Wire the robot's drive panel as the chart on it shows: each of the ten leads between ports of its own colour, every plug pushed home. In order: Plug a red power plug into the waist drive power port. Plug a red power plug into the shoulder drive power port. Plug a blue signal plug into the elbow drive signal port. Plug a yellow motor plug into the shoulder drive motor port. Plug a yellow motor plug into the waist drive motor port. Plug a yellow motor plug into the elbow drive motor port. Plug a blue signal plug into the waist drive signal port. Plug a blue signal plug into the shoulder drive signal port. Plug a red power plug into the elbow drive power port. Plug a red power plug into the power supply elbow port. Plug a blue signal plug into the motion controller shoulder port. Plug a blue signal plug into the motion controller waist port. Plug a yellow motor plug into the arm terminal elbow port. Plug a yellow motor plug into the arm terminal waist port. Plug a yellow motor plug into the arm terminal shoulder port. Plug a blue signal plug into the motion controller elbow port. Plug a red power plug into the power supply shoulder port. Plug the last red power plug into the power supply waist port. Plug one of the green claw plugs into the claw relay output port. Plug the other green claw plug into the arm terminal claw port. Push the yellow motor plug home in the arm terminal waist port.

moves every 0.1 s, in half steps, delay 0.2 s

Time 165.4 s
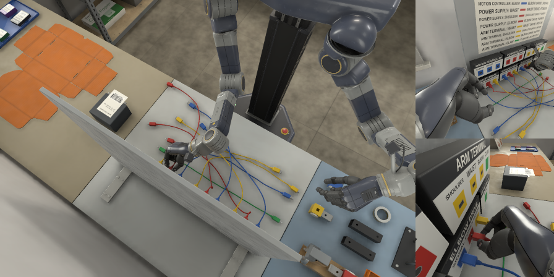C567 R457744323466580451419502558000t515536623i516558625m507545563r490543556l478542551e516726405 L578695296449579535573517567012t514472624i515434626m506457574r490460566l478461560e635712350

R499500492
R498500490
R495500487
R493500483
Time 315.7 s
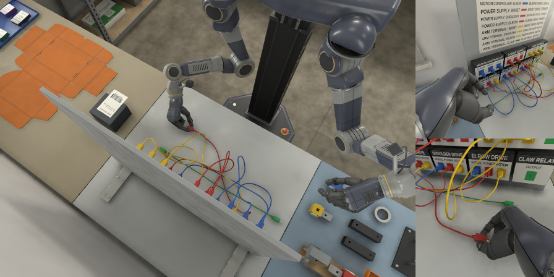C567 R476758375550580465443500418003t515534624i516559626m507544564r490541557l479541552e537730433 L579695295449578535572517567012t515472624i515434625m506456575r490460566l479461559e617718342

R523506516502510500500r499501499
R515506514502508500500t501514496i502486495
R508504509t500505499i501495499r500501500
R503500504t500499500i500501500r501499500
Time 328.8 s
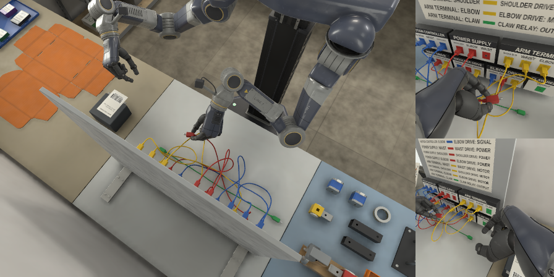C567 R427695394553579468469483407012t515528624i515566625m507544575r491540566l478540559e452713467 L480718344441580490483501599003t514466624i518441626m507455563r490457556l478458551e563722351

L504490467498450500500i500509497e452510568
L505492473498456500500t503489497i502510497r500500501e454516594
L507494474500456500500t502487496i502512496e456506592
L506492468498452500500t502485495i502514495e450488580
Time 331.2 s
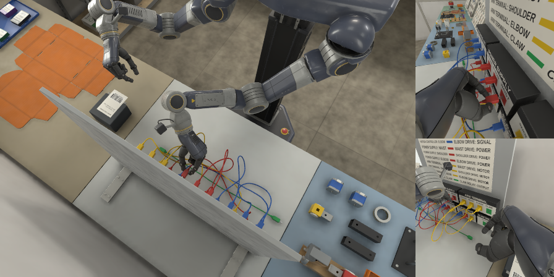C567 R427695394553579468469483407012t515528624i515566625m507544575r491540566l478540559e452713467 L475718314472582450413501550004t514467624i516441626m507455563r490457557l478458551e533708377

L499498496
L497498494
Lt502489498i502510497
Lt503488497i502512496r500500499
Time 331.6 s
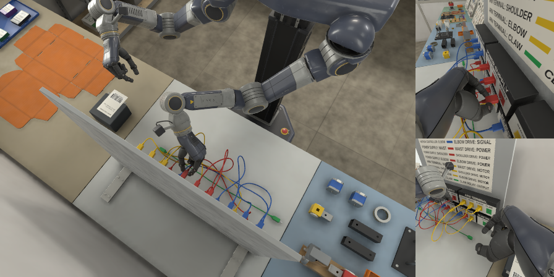C567 R427695394553579468469483407012t515528624i515566625m507544575r491540566l478540559e452713467 L475718313473582450413501550004t514467624i516441626m507455563r490457557l478458551e533707376

Lt503486496i502514495m500500499
Lt504485495i503516494
Lt504483495i503518494
L497498496t505474490i505526489m500500501
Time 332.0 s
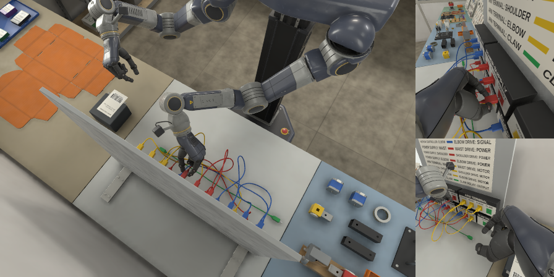C567 R427695394553579468469483407012t515528624i515566625m507544575r491540566l478540559e452713467 L475718313473582450413501550004t513466624i516441626m507455563r490457556l478458551e533707376

L495498495t507466484i507534482
L493500493i507535481
L492500491t507466484i507536481m500500499
L490500490500502502500
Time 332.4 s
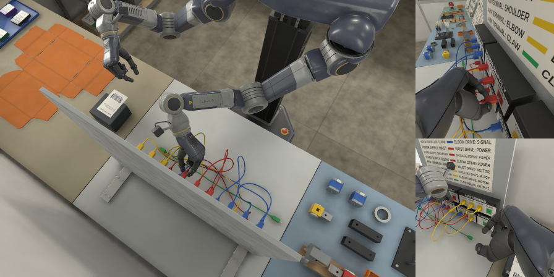C567 R427695394553579468469483407012t515528624i515566625m507544575r491540566l478540559e452713467 L474718313473583450413501549002t512465624i516441626m507455564r490457556l478458551e532706376

L488500490t508467484
L488500488
L487500486
L487500486
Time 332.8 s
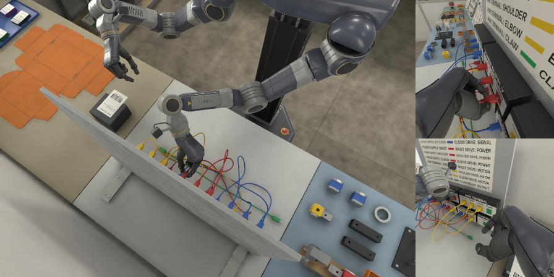C567 R427695394553579468469483407012t515528624i515566625m507544575r491540566l478540559e452713467 L474718312473583451413501549001t511464624i516440626m507455563r490457556l478458551e531705375

L488502488
Lt508468484
hold
hold
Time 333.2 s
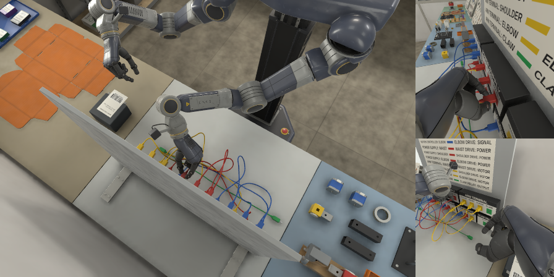C567 R427695394553579468469483407012t515528624i515566625m507544575r491540566l478540559e452713467 L473718311473583451413501549001t511463623i515439626m507455563r490457556l478458551e531704375

L499502494
L504502497t506475490i505529487
L506502499t502491497i502510497
L506500499t499500500i499499500
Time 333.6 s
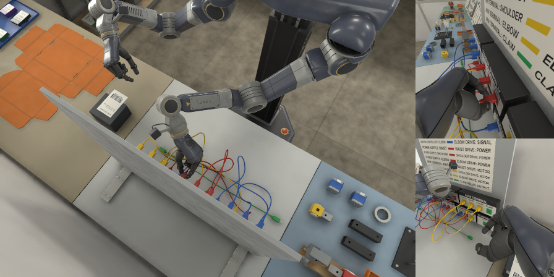C567 R427695394553579468468483407012t515528624i515566625m507544575r491540566l478540559e452713467 L473718311473583451413501549001t511463623i516440626m507455562r490457556l478458551e531705375

Lt499501500i499497500
Lt499502500i499496500
L506498501t500503499i500496499
L507492505t502506499i499495499m500501505r500502503l500501504
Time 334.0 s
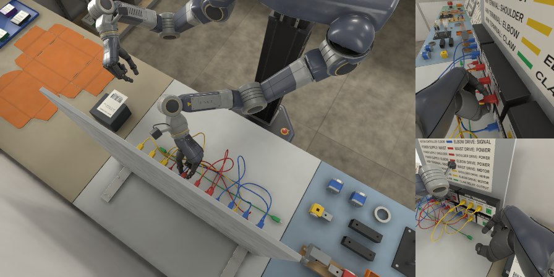C567 R427695393553579468469483407012t515528624i515566625m507544575r491540566l478540559e452713467 L473718311472582451413500550006t510467624i515437626m507455562r490457556l478458551e532705375

L513480516t504506500i500498499m500501504r500502506l500501503
L521464527t504504501m499501508r500500505l501502506
L532444539500502500500t502501501i500501500m499500505r500500503l501501503e500506531
L545434543500506500500i500501500r500500502l500500503e499508551
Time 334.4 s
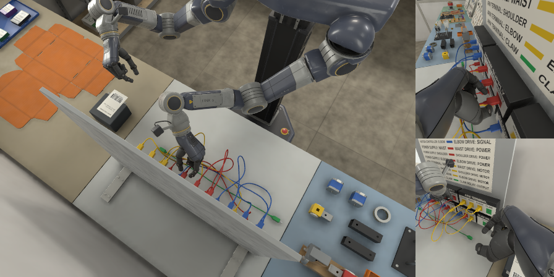C567 R427695393553579468469483407012t515528624i515566625m507544575r491540566l478540559e452713467 L476714314472582451413500550013t514473624i515433625m507456567r490459561l478460555e532707377

L571454523501520496500m500500502r500500502l500500502e520532553
L595482495503534493500t501499500m500500502r500500502l501501502e543554545
L606508468503542493500m500500502r500500502l501500501e556562536
L611526451502546491500m500500502l500500501e568564514
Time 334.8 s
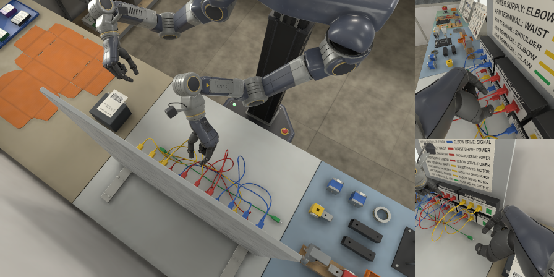C567 R427695394553579468469483407012t515528624i515566625m507544575r491540566l478540559e452713467 L490704319466584457422501563013t514473624i515433625m506457572r490459564l478461558e537714387

L610532447502548489500m500500502r500501501l500500501e573560488
L608528447502550491500r500501501e569550477
L608522447502550491500
R502498502 L608518447502550491500r500500501
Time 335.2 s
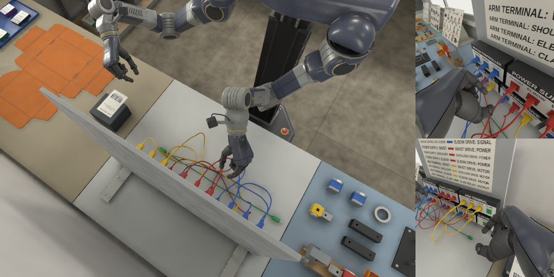C567 R427695393553579468469483407012t515528624i515566625m507544575r491540566l478540559e452713467 L516712307458587476455503589012t515472624i515434625m506457574r490460565l479461560e552727387

L608520447502550491500
L606522448501550492500
L602534448502550491500
L599548451503550493500
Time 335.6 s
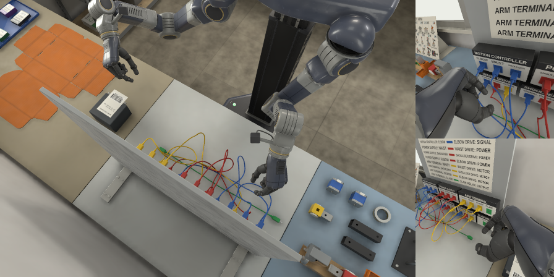C567 R427695394553579468468483407012t515528624i515566625m507544575r491540566l478540559e452713467 L540717296458591494492503600012t515472624i515434625m506457574r490459566l479461560e560731377

L589564453501546494500
L579578455501540494500
L556588461501528496500
L531590468500518498500
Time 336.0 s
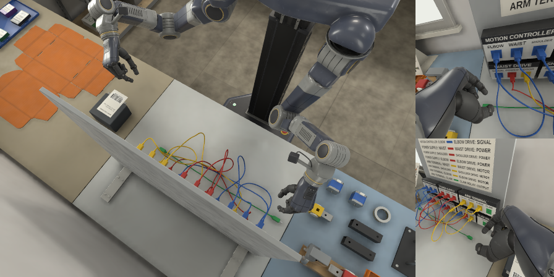C567 R427695394553579468468483407012t515528624i515566625m507544575r491540566l478540559e452713467 L557730287462592508522501597012t515472624i515434625m506457574r490459566l479461560e566730366

L512578477500510498500
L501560484500504498500
L497534492
L500512498
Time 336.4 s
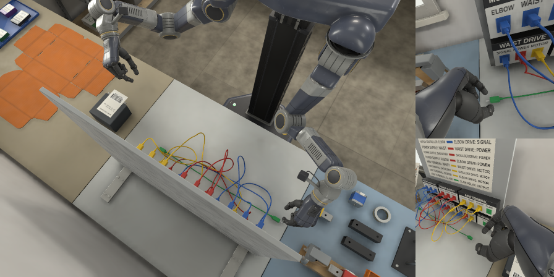C567 R427695394553579468469483407012t515528624i515566625m507544575r491540566l478540559e452713467 L561747281464593512531500595012t515472624i515434625m506457574r490459566l479461560e571732366

hold
hold
hold
hold
L493514497
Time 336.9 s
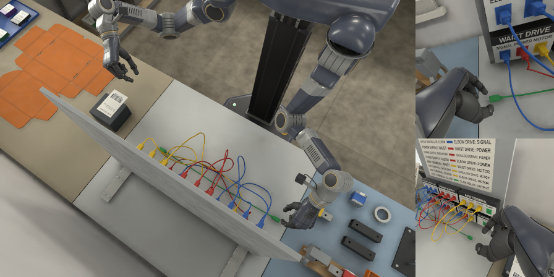C567 R427695394553579468469483407012t515528624i515566625m507544575r491540566l478540559e452713467 L561749281465593512531500595012t515472624i515434625m506457574r490459566l479461560e571732367

L485530495
L485534495
L489530496
L491524496
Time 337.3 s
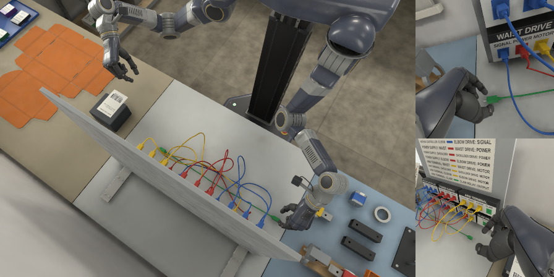C567 R427695394553579468469483407012t515528624i515566625m507544575r491540566l478540559e452713467 L558754280465593512531500595012t515472624i515434625m506457574r490459566l479461560e571733368

L491518498
L494514499
L496510499t500496500i500504500
Lt500495500i500505500
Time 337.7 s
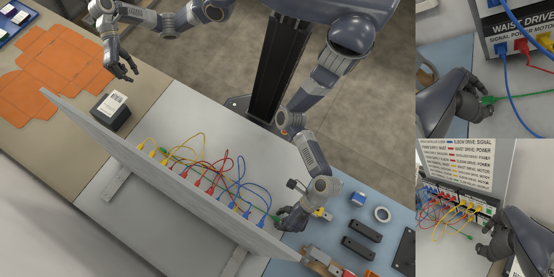C567 R427695394553579468469483407012t515528624i515566625m507544575r491540566l478540559e452713467 L556758279465593512531500595012t515472624i515434625m506457574r490459566l479461560e572733370

Li500505500
Lt500496500i501506500
Lt500496500i501505500
Lt500496500
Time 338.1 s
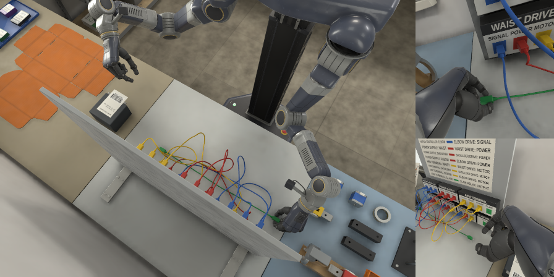C567 R427695394553579468469483407012t515528624i515566625m507544575r491540566l478540559e452713467 L555759279465593512531500595005t515467624i516439626m506457574r490459566l479461560e572734370

Lt500495498i500506498r500500499
Lt501489496i502512495m500500497r500500497l500500498
L503500504t502483494i503517493l501500497
L510498519m500500497r500500497
